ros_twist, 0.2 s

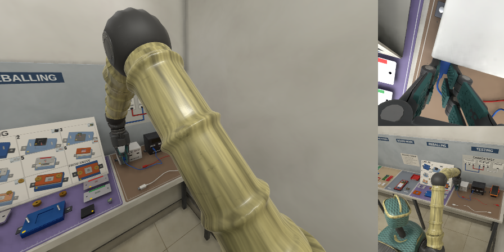R 830 -123 56, -2 0 -100, 2 -100 0, 15. Base. Camera 125 -53 475, 77 -53 -36, -57 -82 0

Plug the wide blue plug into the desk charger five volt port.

twist: {linear: {x: 0.018, y: -0.002, z: 0.001}, angular: {x: 0.00, y: 0.00, z: 0.00}}
gripper: {position: 0.000}
cmd_vel: {linear: {x: 0.000, y: 0.000}, angular: {z: 0.00}}
